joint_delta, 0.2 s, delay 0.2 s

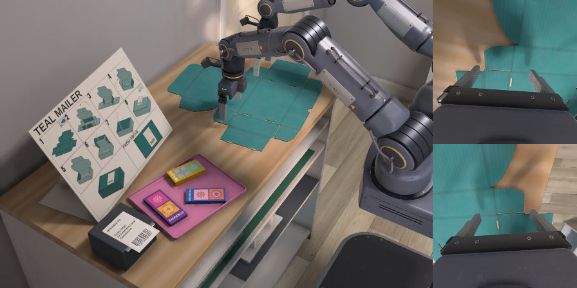R joints -4 66 -8 48 -10 65 -5, 667 -192 40, 4 6 -100, 15 -99 -5, 110. L joints -15 64 -7 59 -14 58 27, 631 74 41, 6 -4 -100, 15 -99 5, 110. Torso joints 514. Base. Camera -83 1233 1040, 42 -63 -65, -83 -55 0

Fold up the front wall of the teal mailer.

R500497500504500499500500 L499496500505500498501500 B500500500
